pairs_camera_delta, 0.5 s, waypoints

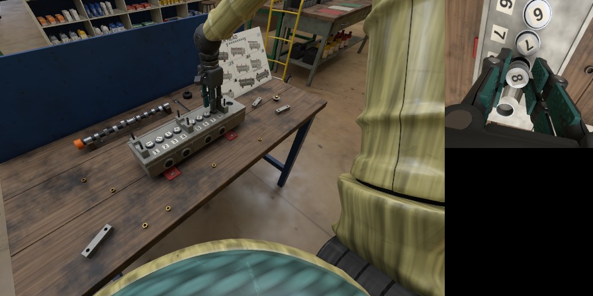R -40 -180 753, 2 70 71, -68 -51 53, 29. Base. Camera 571, 0 -68 -73

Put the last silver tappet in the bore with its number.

position x=-2 y=+7 z=+7 grip=-6 | base forward=+0 left=+0 turn_left=+0.0
